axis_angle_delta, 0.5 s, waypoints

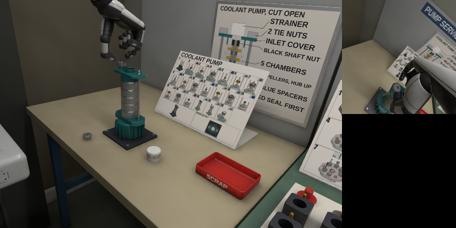R 531 -34 271, 0 0 -100, 100 7 0, 25, tips 24 34 157, 24 98 158, 9 61 96, -14 59 84, -31 58 76. Base. Camera 46 -711 457, 68 61 -41, 69 -72 7

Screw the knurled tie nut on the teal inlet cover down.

position: 2.1 0.2 0.2; rotation: 0.69 0.72 -0.03 0.1; gripper: 4.4; thumb: -0.2 -1.2 1.9; index: -0.3 1.5 2.0; middle: 0.0 0.0 0.9; ring: 0.0 -0.1 0.9; little: 0.1 -0.2 0.8
base: 0.0 0.0 0.0
